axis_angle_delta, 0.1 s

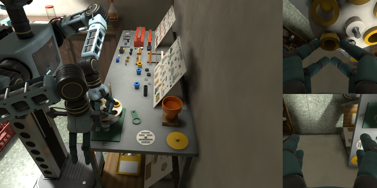R 404 -401 1147, 0 0 -100, 0 100 0, 112, tips 19 -66 131, 19 66 131, -19 66 131, -19 -66 131. L 395 -160 1025, 27 -22 -94, 61 79 -2, 32, tips 18 23 131, 19 -24 131, -19 -8 127, -19 9 127. Base. Camera 588 -749 1631, -5 77 -64, 100 6 0

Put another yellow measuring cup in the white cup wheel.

right position: 0.0 0.0 0.0; thumb: 0.0 0.0 0.0; index: 0.0 0.0 0.0; middle: 0.0 0.0 0.0; ring: 0.0 0.0 0.0
left position: 0.1 0.0 -0.8; gripper: 1.7; thumb: 0.0 -1.0 -0.2; index: 0.0 1.7 -0.5; middle: 0.0 0.0 0.0; ring: 0.0 0.0 0.0
base: 0.0 0.0 0.0
